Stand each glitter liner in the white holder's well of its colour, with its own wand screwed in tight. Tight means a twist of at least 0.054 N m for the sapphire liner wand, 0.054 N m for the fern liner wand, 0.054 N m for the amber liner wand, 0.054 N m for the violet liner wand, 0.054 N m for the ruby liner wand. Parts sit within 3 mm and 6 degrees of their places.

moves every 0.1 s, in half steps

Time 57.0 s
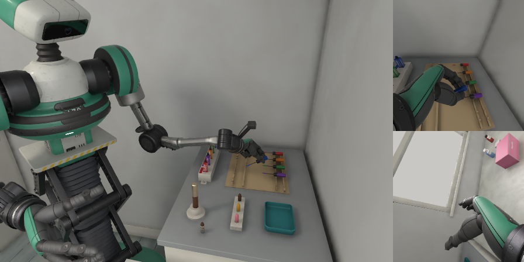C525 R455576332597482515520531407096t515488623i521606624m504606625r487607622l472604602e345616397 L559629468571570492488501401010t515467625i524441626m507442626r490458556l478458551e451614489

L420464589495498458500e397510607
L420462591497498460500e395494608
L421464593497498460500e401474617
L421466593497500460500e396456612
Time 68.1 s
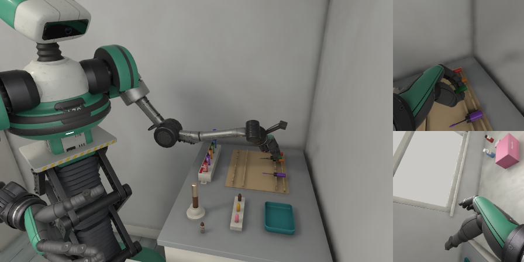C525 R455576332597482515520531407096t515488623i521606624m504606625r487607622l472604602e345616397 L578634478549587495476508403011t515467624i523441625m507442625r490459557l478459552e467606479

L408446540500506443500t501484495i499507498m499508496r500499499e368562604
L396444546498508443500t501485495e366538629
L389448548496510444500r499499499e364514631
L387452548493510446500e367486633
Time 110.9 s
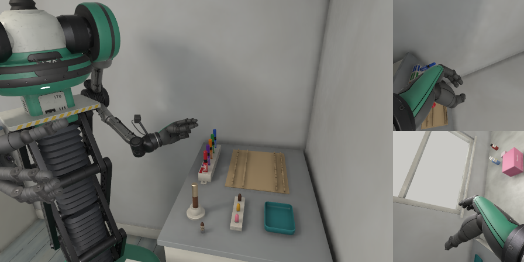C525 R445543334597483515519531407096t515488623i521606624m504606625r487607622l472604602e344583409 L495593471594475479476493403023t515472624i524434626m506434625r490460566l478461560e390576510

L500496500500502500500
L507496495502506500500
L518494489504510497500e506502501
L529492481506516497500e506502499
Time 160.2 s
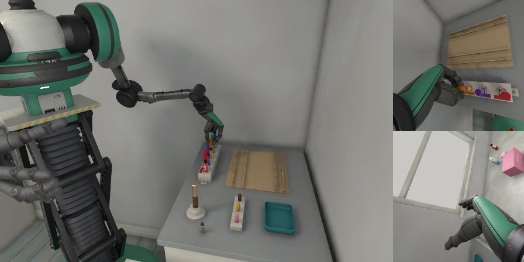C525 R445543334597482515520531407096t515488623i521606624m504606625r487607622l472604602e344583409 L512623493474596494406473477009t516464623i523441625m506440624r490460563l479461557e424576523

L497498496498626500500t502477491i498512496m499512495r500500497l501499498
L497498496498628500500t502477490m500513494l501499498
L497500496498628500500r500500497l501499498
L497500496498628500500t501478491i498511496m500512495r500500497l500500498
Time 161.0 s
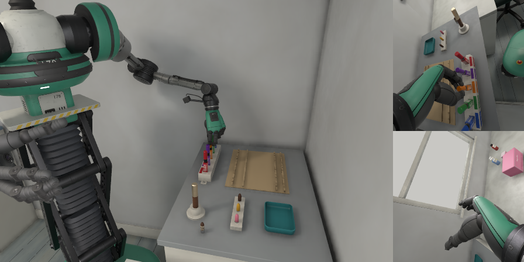C525 R445543334597482515519531407096t515488623i521606624m504606625r487607622l472604602e344583409 L512623493496596528484472595009t516464624i524440625m506440625r491459558l479460552e441556544

L500498502498492500500t500501500i500499500m500499500
L500500502498430500500t500501500i500499500m500498500
L500500502498390498500t500502499i500498499m500497500e439540486
L502498502498376498500t500502500i500497500m500497500
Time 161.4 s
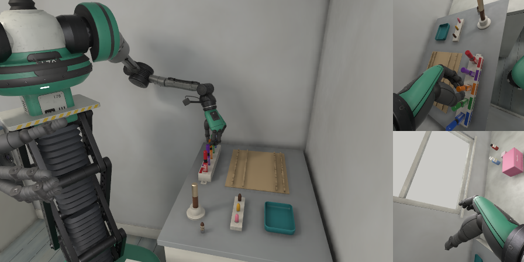C525 R445543334597482515520531407096t515488623i521606624m504606625r487607622l472604602e344583409 L512623494484596521440474576014t516467624i524439625m506437625r491460559l479460553e436560543

L502498502499374496500t500503500i500497500m500497500
L504500501500372498500t500503500r500500502l500500502
L504500501500372498500t500503500i500498500l500500503
L502500502502374500500t499502500l500500503
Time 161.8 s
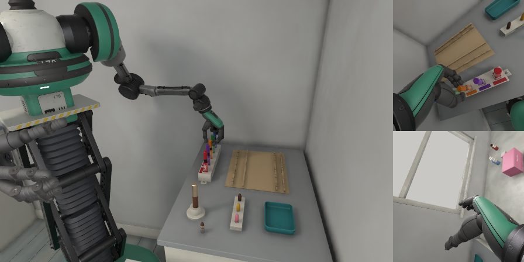C525 R445543334597482515519531407096t515488623i521606624m504606625r487607622l472604602e344583409 L512623494475597500403475502020t516470624i524436625m506435625r491460561l478460556e425570533

L500498502502374502500t499497501i500505500m500504500r499500506l500501505
L500498502501374504500t499497501i500504500
L500498502501402504500i500505500m500504500
L500500500500450502500i500501500m501500500
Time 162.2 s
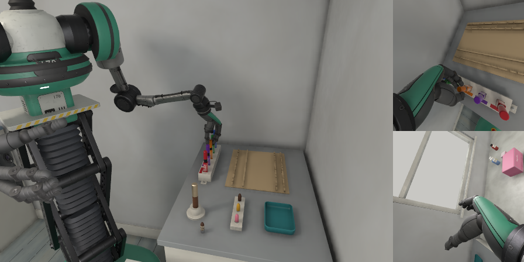C525 R445543334597482514519531407096t515488623i521606624m504606625r487607622l472604602e344583409 L512623494480596482429473435014t515468625i524440625m506439625r490460566l478461560e424579516

L500500500502508500500t501488496i499506498m500505498r500499499l501500499
L500500498502564500500t502478492i498511496m500510496r500500497l501500497
L502500498500600502500t502484494i498508497m499507497
L501498496500614502500t501486495i498508498m500508497r500500497
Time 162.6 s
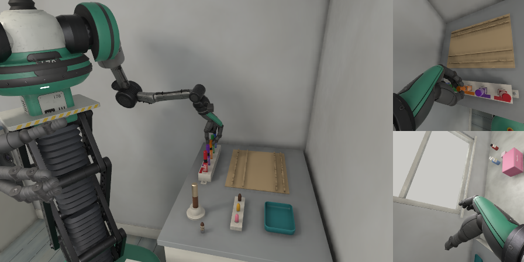C525 R445543334597482515520531407096t515488623i521606624m504606625r487607622l472604602e344583409 L512623494474596493408473473009t515464624i524441625m506439625r490460564l479461557e424576523

L499498496498616500500t501484494i498508497m500509496r500500497l501499497
L497498496498616500500t501483494i499510497m500510496
L497500496498616500500t502481492r500500497
L497500496498616500500t502481493r500499497l500500498
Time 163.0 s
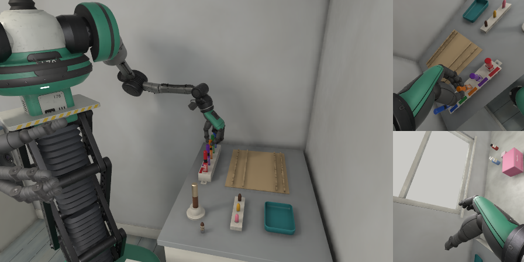C525 R445543334597482515520531407096t515488623i521606624m504606625r487607622l472604602e344583409 L512623493477596515417473548009t515464624i524442625m506440625r490460560l479460555e429567536

L496498499498616500500t501482493l500500498
L496498501498616502500t501484494i498508497m499509496r500499497l500500498
L496498501498616502500t500485494l500499498
L496498501498616502500t499486495i498507497m500507497r500499498
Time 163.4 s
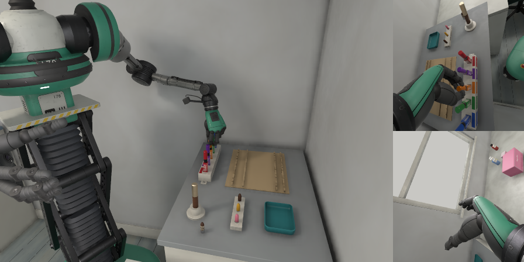C525 R445543334597482515519531407096t515488623i521606624m504606625r487607622l472604602e344583409 L512623493494596527477472593008t518464623i525441625m505441624r490459557l478460552e439558543

L496498501498592500500m501506497
L498498500500548500500t496488496i498509497r500499499l500499499
L498498500500514502500t494489496r500499499
L498498500500502502500t493488496i497511497
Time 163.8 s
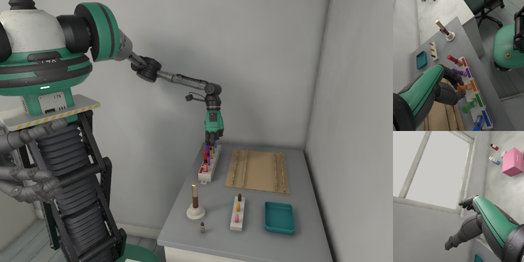C525 R445543334597482515519531407096t515488623i521606624m504606625r487607622l472604602e344583409 L512623493503596528507472596008t520463623i525440625m506442624r490458556l478458551e445554543

hold
Lt494491497i498508497m500504498
L498498500t498497499i500503499m500501499
L498498500500496502500t501500500i501500500m500499500
L500498498500468500500t500501500i500499500m500498500
L500500498500434500500t500502500i500498500m500497500
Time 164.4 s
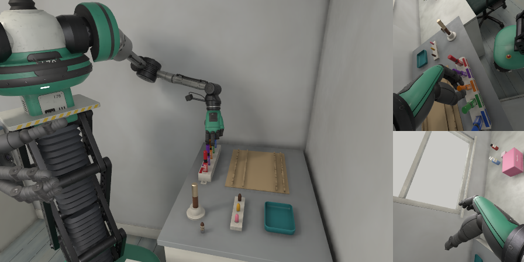C525 R445543334597482515520531407096t515488623i521606624m504606625r487607622l472604602e344583409 L512623493500596528499472596010t520465624i525439626m505441624r490458556l478458551e444555543

L502500500500414500500t500502500i500497500m500497500
L502498502500410500500t500503500i500496500m500496500
L502498502500410500500r500500501e455534486
L502500500500416500500t498503500r500502503l500501501
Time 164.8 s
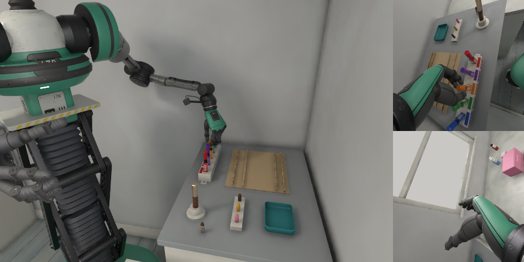C525 R445543334597482515520531407096t515488623i521606624m504606625r487607622l472604602e344583409 L512623493484596522444472578017t520468624i525435626m505436624r490458556l478458551e436560542

L504500499502444498500t497503500i499500500m501499501r500502506l501502505
Lt496503500m501499501l500502504
hold
Lr500500502l501502503
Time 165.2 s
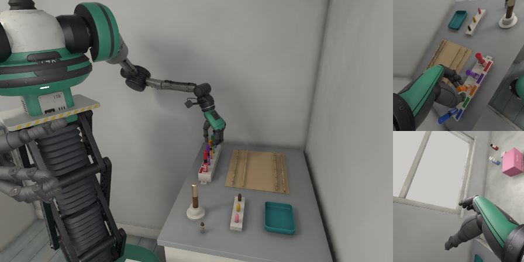C525 R445543334597482515520531407096t515488623i521606624m504606625r487607622l472604602e344583409 L512623493480596518426473562021t516471624i524435626m506435625r490460562l478461555e432563541

Lr500500502l501501503
Lt499496500i500506500m500505500r500500504l501500504
L498498498498502500500
L498498498498504502500i500506500m500505500
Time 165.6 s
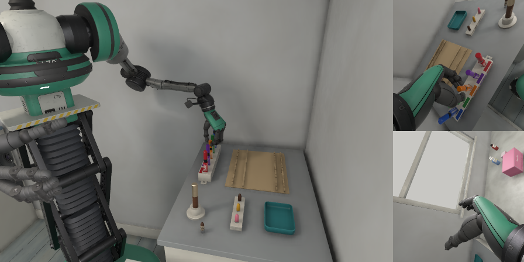C525 R445543334597482515520531407096t515488623i521606624m504606625r487607622l472604602e344583409 L512623493480596518427473563015t515469624i524439626m506439625r490460565l479461559e432563541

L500500500500504502500t500497501m500503500
L500500500500518500500t500496499i499504499m500503499
L498500500500542500500t502485495i498508497m499507497r500500497l500500498
L496500501500572500500t502478491i498511496m499510495
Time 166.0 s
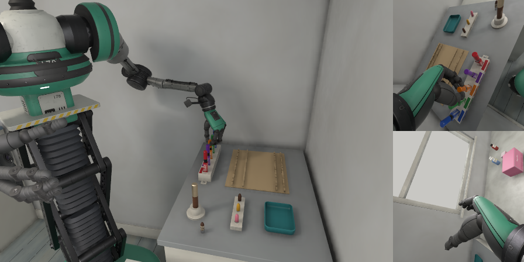C525 R445543334597482515520531407096t515488623i521606624m504606625r487607622l472604602e344583409 L512623493482596521437472572010t515467624i524442625m506441625r490460566l479461559e434561542

L498500500500594500500t501483494i498508497m500508496l501500497
L496500501500600500500t500485495i498509497m500509497r500500497l501499497
L496500501500592500500t497487496m500508497
L496498501500568502500t495487496m500506498r500500497l500500498
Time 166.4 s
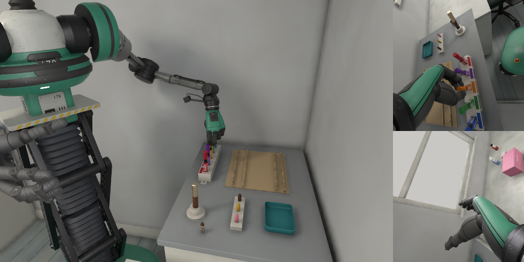C525 R445543334597482515519531407096t515488623i521606624m504606625r487607622l472604602e344583409 L512623493499596528493472596008t520465624i523441626m506443625r490460562l479460555e443555544

L496498503500534502500t493488496i499509497m500504498r500500497l500500498
L498500502t492490497i499508498m501502499l500500498
Lt491493497i499507498m501501499r500499497l500499498
Lt493494497i499506498m501500499l500499498
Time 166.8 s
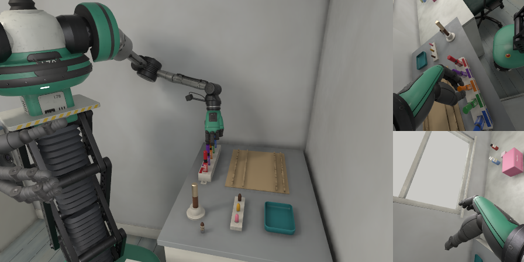C525 R445543334597482515520531407096t515488623i521606624m504606625r487607622l472604602e344583409 L512623493503596528507472596009t518465624i524440626m506444625r491460559l479460553e446554544

Lt496496499i499505499
Lt503498500i500501500m499500500r500500501l500500501
L498500500500502500500t505500501i500499500
Lt505500500i500498500m500498501r500501501
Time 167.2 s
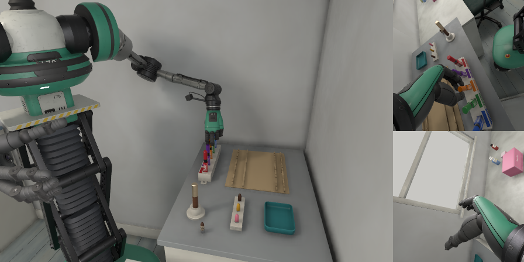C525 R445543334597482515520531407096t515488623i521606624m504606625r487607622l472604602e344583409 L512623493503596528507472596010t515467624i524440626m505444624r491459558l479460553e446554544

L500498500500498500500t503501500i500498500l500501500
L502494500498488500500t502502500i500498500m500496501
L502486500496474501500t500506499i499494499m500492500r500500501l500501501
L502476500494444499500t499506500m500492500r500500503l500500503
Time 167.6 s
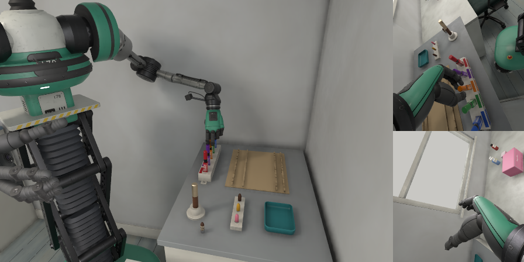C525 R445543334597482515520531407096t515488623i521606624m504606625r487607622l472604602e344583409 L512622493500596527500473596017t518470624i524436626m506439625r491460559l478461553e444554544

L500470500491416497500t498504500r500500504
L500468500491396495500t498501500i500499500r500501503e427532501
L500470498493390495500r500500502l500500502e427540486
L498476486495386495500r500500502e434548471
